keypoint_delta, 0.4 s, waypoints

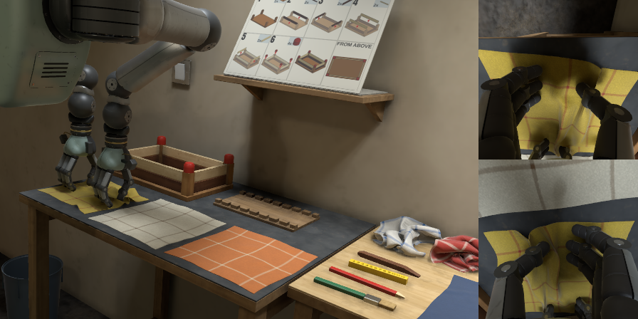R -307 461 1317, -1 100 -1, -67 -1 -74, 22, tips 0 -21 145, 23 27 147, 0 18 147, -23 18 147. L -437 462 1430, -1 100 0, 67 1 74, 47, tips 0 35 145, 23 -30 146, 0 -30 147, -23 -33 147. Base. Camera 480, 2 24 97, 100 -9 0

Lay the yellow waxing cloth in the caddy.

R500502500487500485516500517t500507500i500499500m500492500r500493500 L500502500490500490509500510t500493499i500506500m500508500r500507500
